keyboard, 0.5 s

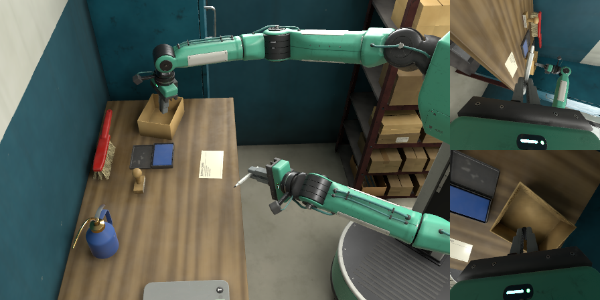R -226 982 1208, -12 99 1, -55 -8 83, 8. L 73 932 853, -72 33 61, -21 -94 27, 8. Camera 1069, -1 70 71, 100 1 0

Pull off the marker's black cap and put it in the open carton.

R> d2 f51 w2 x8 L> x8
